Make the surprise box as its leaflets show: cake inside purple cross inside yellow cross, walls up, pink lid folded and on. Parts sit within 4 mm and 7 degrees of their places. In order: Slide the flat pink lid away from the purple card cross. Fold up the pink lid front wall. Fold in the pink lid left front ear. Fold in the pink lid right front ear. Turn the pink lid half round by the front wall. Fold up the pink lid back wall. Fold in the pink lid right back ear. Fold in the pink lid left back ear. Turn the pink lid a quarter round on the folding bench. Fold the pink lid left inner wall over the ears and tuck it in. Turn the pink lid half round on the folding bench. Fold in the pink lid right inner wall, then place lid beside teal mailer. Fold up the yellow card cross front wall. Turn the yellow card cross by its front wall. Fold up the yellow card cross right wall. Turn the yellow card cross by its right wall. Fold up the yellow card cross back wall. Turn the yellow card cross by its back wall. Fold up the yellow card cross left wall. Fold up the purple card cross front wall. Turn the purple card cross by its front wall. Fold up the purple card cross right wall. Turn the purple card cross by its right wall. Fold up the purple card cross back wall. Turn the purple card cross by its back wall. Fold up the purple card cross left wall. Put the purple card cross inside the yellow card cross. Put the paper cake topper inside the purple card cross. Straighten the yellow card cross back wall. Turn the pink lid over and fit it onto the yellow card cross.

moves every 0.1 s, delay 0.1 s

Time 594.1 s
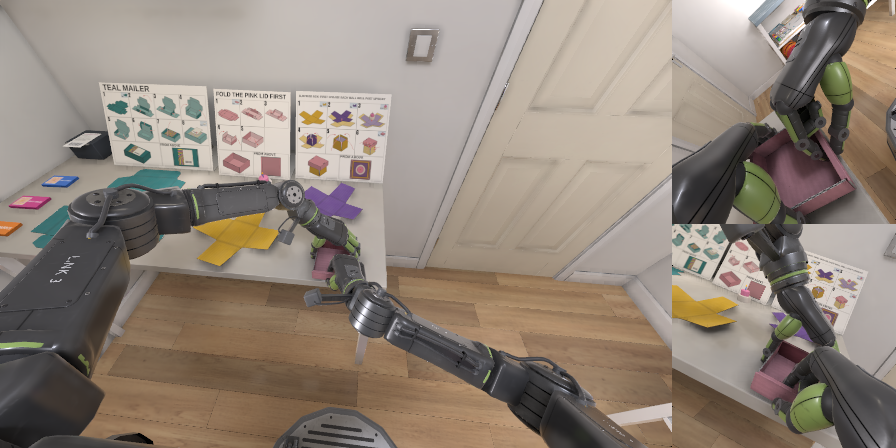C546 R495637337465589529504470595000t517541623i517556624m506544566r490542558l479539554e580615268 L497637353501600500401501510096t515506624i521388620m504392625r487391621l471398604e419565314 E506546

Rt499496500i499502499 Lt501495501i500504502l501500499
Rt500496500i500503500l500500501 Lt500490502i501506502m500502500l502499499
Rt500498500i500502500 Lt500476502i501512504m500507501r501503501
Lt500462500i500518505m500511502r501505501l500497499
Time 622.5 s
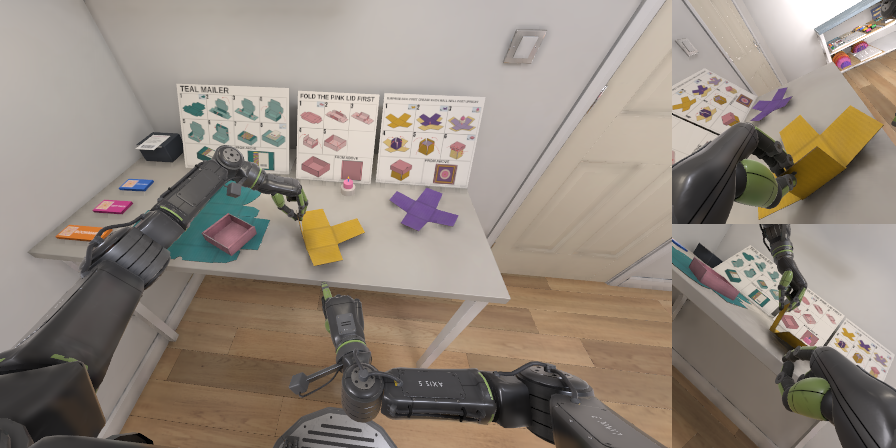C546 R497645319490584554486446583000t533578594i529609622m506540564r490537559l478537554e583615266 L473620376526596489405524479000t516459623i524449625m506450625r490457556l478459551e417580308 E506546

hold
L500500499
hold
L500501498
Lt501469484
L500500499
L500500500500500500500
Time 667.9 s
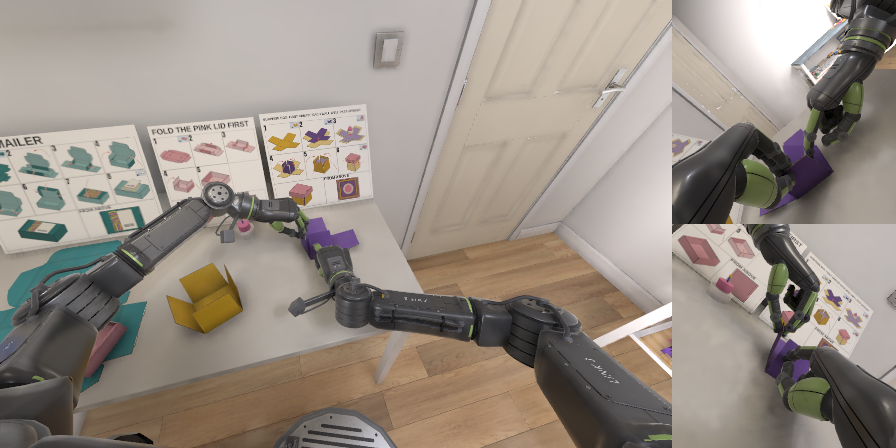C546 R492639346489590541477457587000t533578595i529610621m506540564r490537559l478537554e578599287 L475625363537592510409539484000t515459623i521448625m505450625r490457556l478458551e399589292 E506546

R499511504
R499509503 L503502499499500503500
R500507501i500500501 L507498500497500508500
R501504500 L509497500497500510500t500483493i499510496m500509495
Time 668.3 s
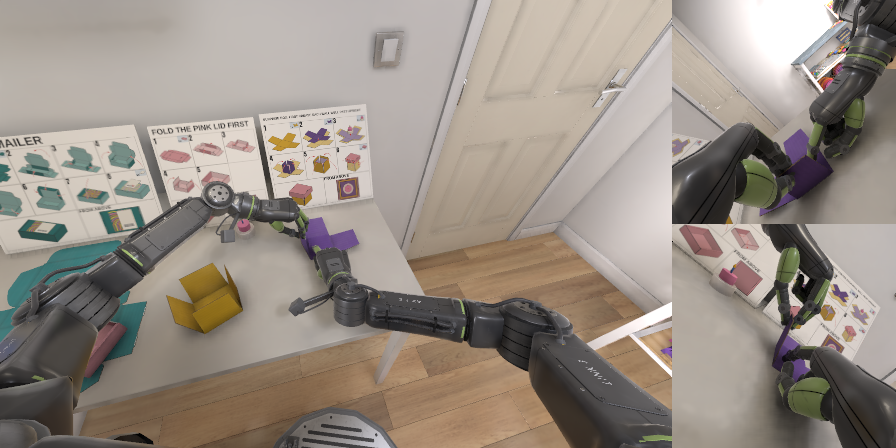C546 R492644348490590541477457588000t533578595i529610621m506540564r490537559l478537554e576601286 L475625363536593510409537484000t514459623i521448625m505450625r490457556l478458551e399589292 E506546

L506497500t500498500i500501500m500501500
Ri499497501 Lt500502500i500498500m500498500
Lt500503500i500496500m500496500
Ri499496501 Lt500508500i500490500m500488500r500501502l500501501
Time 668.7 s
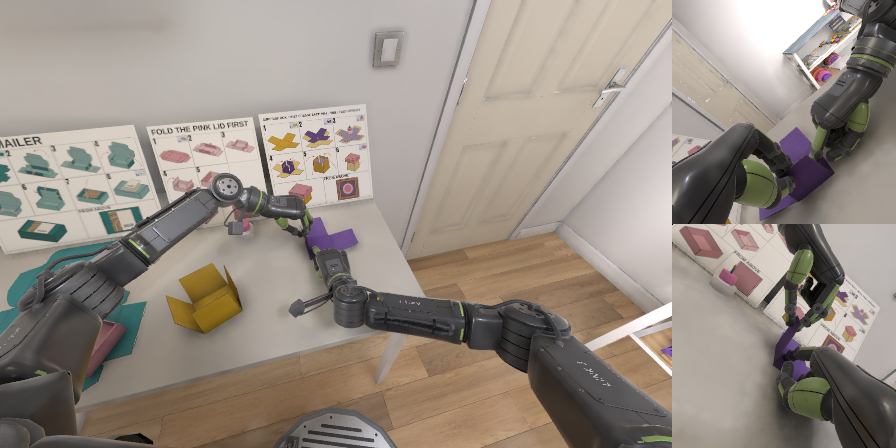C546 R491645348489590542477456587000t533578595i530613621m506540564r490537559l478537554e576601286 L477624363528596507406529483000t515461624i522447626m506449625r490457556l478458551e400586295 E506546

Lt500513500i500486500m500486500r500502504l500502504
R502502500i499497501 Lt500509500i501490500r500501503l501503504
Ri499495502 Li502496500m500496500r500501506l501501505
Lt501500501
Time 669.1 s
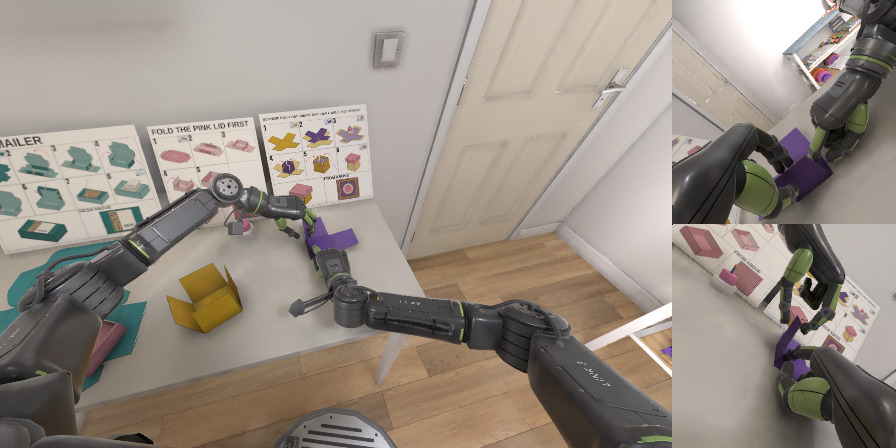C546 R491645349489590542477456587000t533578595i529613620m506540564r490537559l478537554e576601286 L477624363528596507406529483022t514472624i522434626m506435625r490459559l478460554e401586295 E506546

Ri499494502 Lr500500504l500500502
Ri499493502 L499492498r500500502l500500502
Ri499493503 L495478497r500500502
Ri499492503 L495473496499494501500l500500502
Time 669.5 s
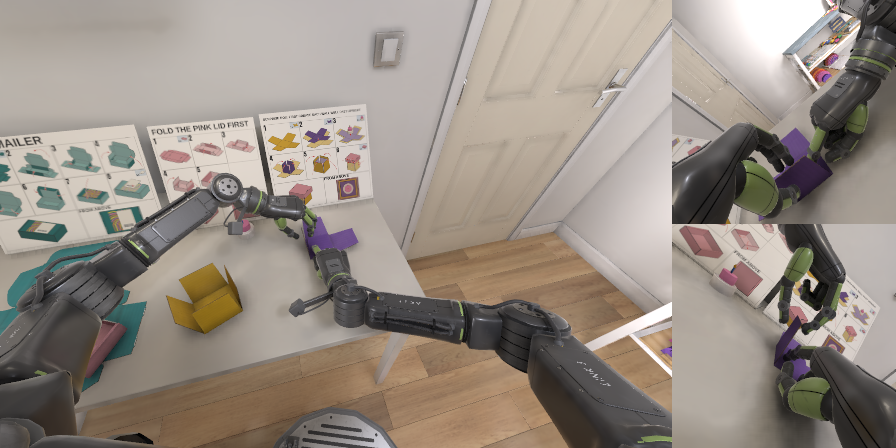C546 R491645349489590542477456587000t533578595i529612620m506540564r490537559l478537554e576601286 L477623363528596507406529483023t515472625i524434626m506435625r490459564l478461557e400586295 E506546

L502483495496481503500r500500502
Ri499492503 L508493494494471504500
L511495493494469503500
R502502498i499492503e500497503 L511495493494468503500
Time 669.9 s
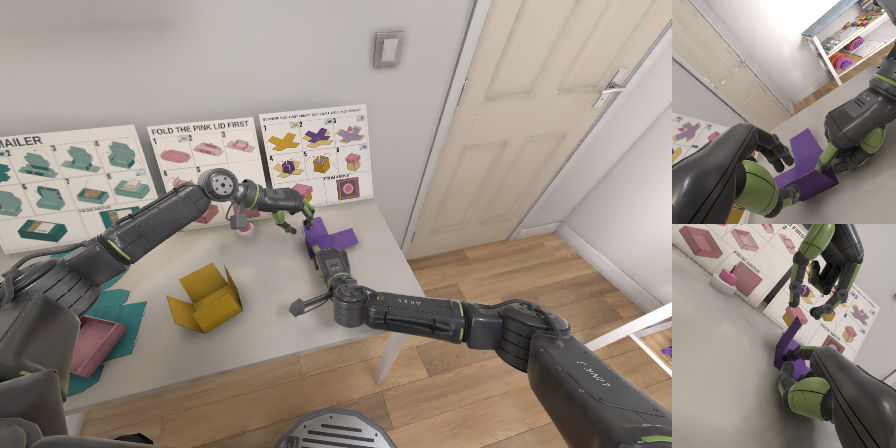C546 R491645349489590542477456587000t533578595i529611621m506540564r490537559l478537554e576601286 L476616361522597508412524459023t515472625i524434626m506435625r490459566l478461559e395581293 E506546

R503495494500500500500i499491503e504496502 L511496494494467503500
R505486488502500501500 L511495494494466504500
R507485478504500501500 L512494494493464504500
R509489469505500501500i500503499 L512494495493463504500
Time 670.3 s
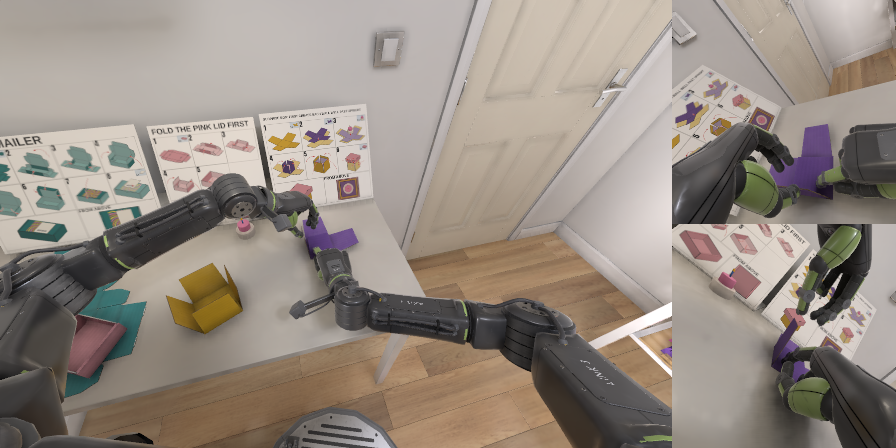C546 R492642346488589544477455586000t533578595i528604623m506540564r490537559l478537554e578600286 L481615358513599508440514421023t515472625i524434626m506435625r490459566l478461559e396580294 E506546

R512497459506500501500i501506498e516511482 L511494495494463504500
R513503452505500502500i501506498e517513478 L511495494494463504500
R513510452504500502500e514514476 L511496494493463504500
R512516458503500501500e511514476 L510497495493464505500
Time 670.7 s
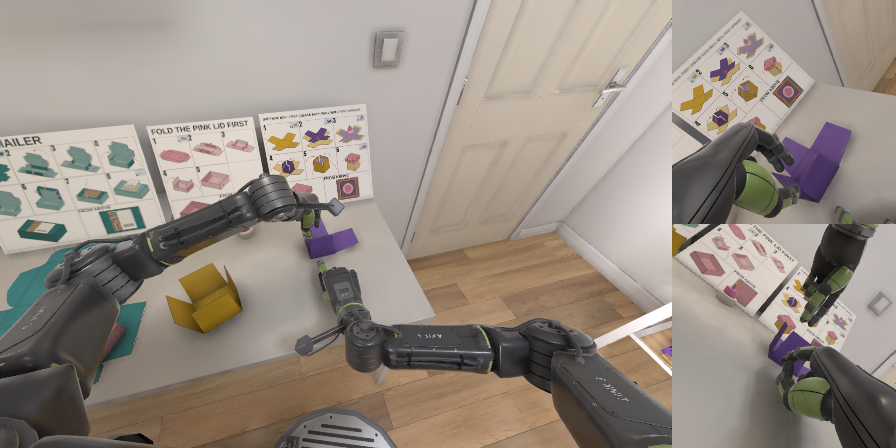C546 R496640330486585550478448582000t533578595i529608622m506540564r490537559l478537554e585605278 L485613356505600503490504401023t515472625i524434626m506435625r490459566l478461559e409583303 E506546

R507513473e506509484 L507507496495475504500
R503505489 L503518497
L499517498
L499506499499500500500
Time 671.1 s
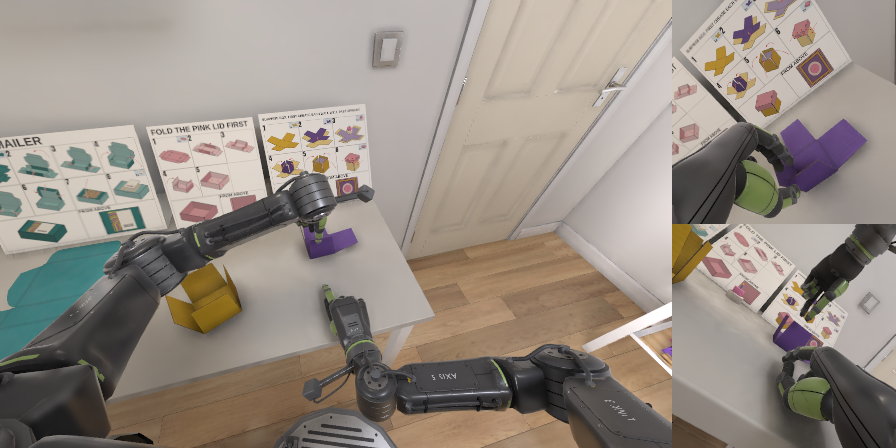C546 R499645318486584553479445581000t533578594i529609622m506540564r490537559l478537554e587609271 L487616355501600497525497403023t515472625i524434626m506435625r490459566l478461559e422586308 E506546

hold
L500499499
hold
hold
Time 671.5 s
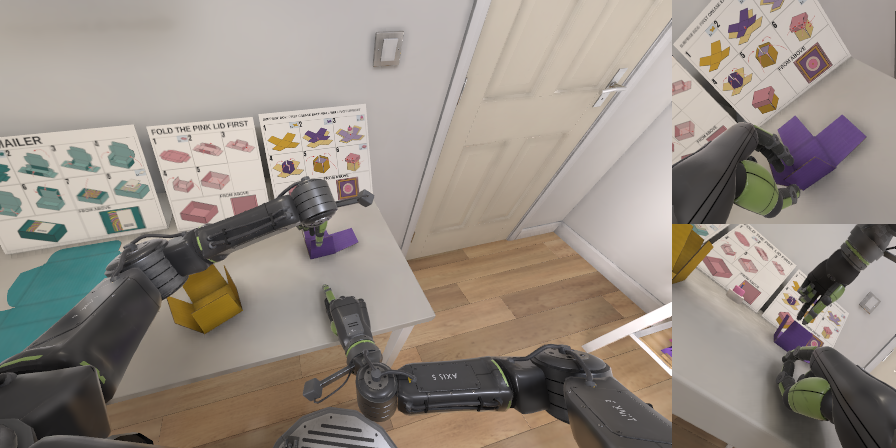C546 R499645318486584552479446581000t533579594i529609622m506540564r490537559l478537554e588608271 L487618355501600496525496403023t515472625i524434626m506435625r490459566l478461559e422586307 E506546

R499500500
R498500500 L500500500
Rt500499501
hold
R500500499
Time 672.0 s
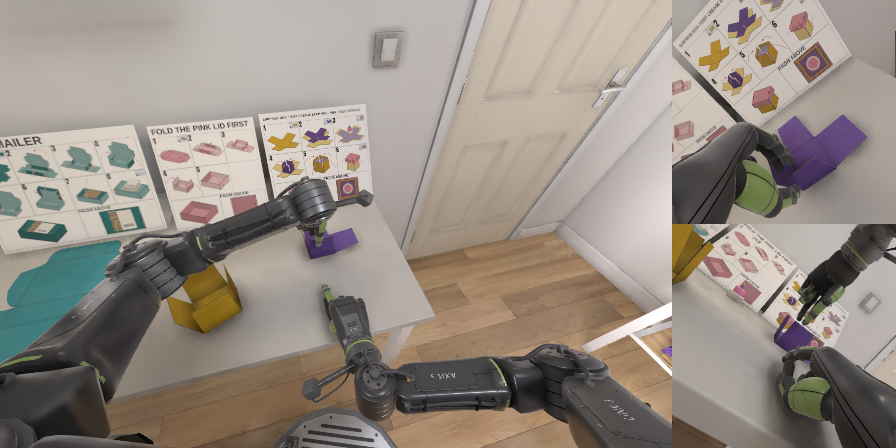C546 R499645319486584552479446581000t532579594i529609622m506540564r490537559l478537554e588609271 L487618355501600496525496403023t515472625i524434626m506435625r490459566l478461559e422586307 E506546

hold
Rt501498501 L500500500500499500500
L501503504498497499500
L501507506496497499500
Rt500498502 L501514503497498499500
Rt500498503 L501515499t500494500i500506500m501505500
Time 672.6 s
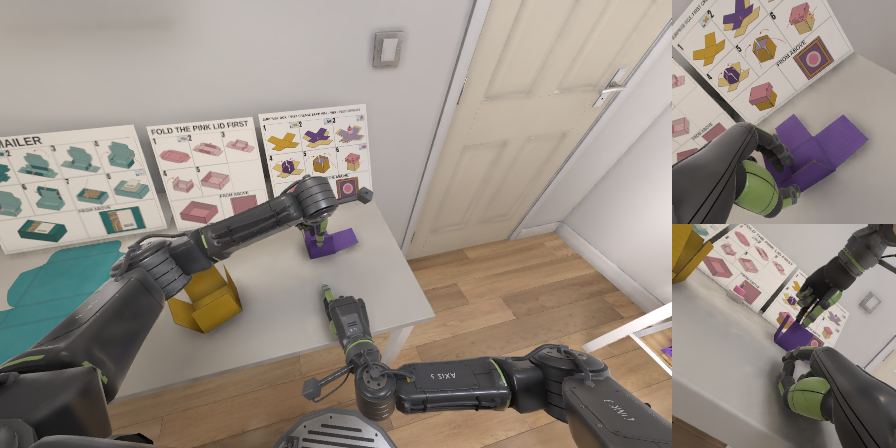C546 R499645319486584552479446581000t533579593i529609622m506540564r490537559l478537554e587609271 L487621357502600493528492404023t515472625i524434626m506435625r490459566l478461559e424587307 E506546

L500508498
L500501499t500494500i500506500m500505500
Rt500497503 Lt500494500i500506500m500505500
Lt500495500i500506500m500505500
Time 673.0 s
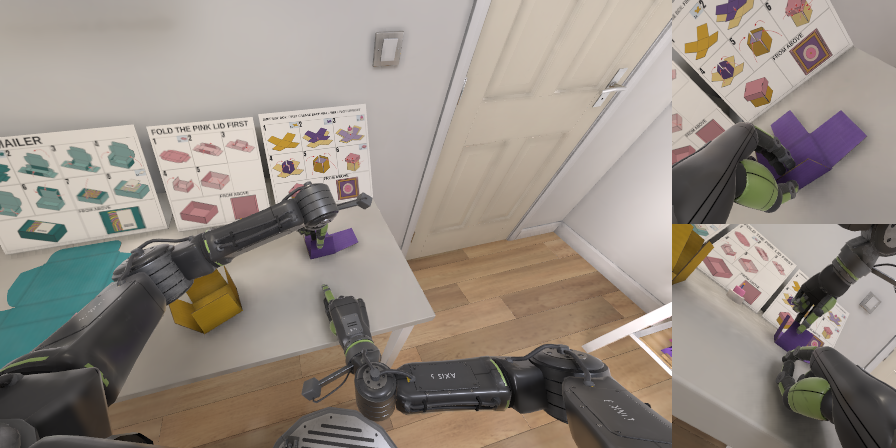C546 R499645318486584552479446581000t533578594i529609622m506540564r490537559l478537554e588609271 L488624357502600492529492405011t515466625i524441626m506440625r490459566l478461559e424589306 E506546

Lt500494500i500506500m500505500
Lt500494500i500506500m500505500
L500499499m500505500
Lt501489496i498506497m499504498r500500499
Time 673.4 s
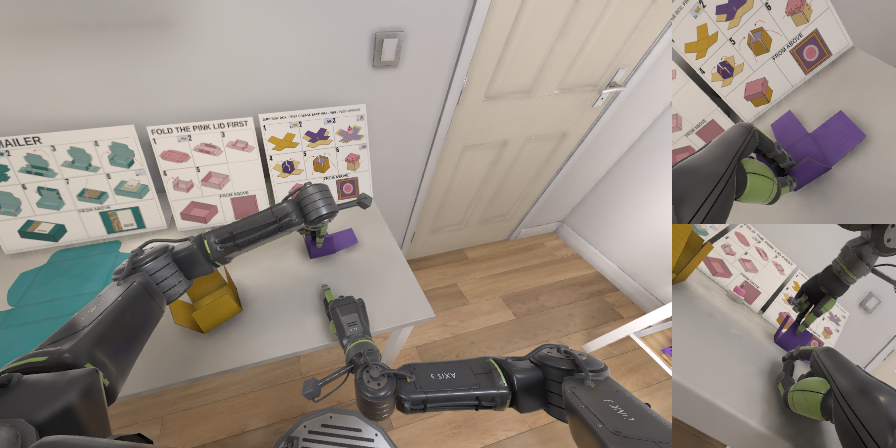C546 R499645319486584552479446581000t533578594i529609622m506540564r490537559l478537554e588609271 L488624356502600492529492405000t515460625i524446627m507446626r490459566l478461559e424589306 E506546

Lt502476489i496512494m499509494r500500497l501500498
Lt505464480i495517491m498514490
Rt500497503 Li496518491m499515491r500500497l501499497
Li495519491m497516491r500500497
